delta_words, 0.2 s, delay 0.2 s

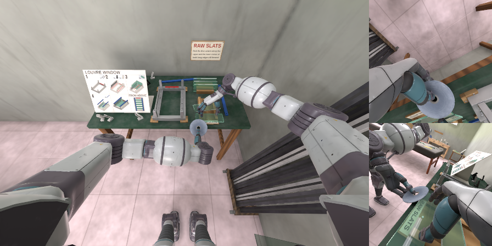R 177 678 573, 0 98 -20, -99 -2 -10, 89, tips 24 0 153, 34 111 155, 10 110 152. L 97 742 453, 1 8 100, -9 -99 8, 2, tips 18 -43 153, 33 -67 154, 10 -64 153. Base. Head 0 54. Camera 726, 0 81 59, 100 0 0

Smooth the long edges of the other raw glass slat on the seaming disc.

R right 4 down 26 near 4 tipnear 1 tipleft 1 close 4t497505501i500500500m499501502 L right 100 down 10 near 3 tipnear 1 ccw 1 close 2t508465486i498513495m497510495 B500500500
